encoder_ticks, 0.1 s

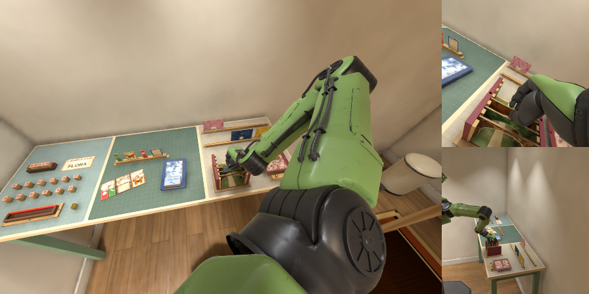R joints -56 107 137 -64 137, 363 -351 98, 13 6 -99, 83 -55 7, 6, tips 14 37 123, 23 58 125, 6 58 125, -10 42 57. Torso joints 718. Base. Head -43 49. Camera 107 -54 670, 48 -45 -76, -68 -73 0
1408,3262,3603,1318,3611,6,14,37,123,23,58,125,6,58,125,-10,42,57,718,0,0,2048,1556,2606

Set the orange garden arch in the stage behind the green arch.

1409,3259,3605,1317,3608,15,15,30,124,23,60,125,6,59,125,-10,40,65,718,0,0,2048,1557,2606
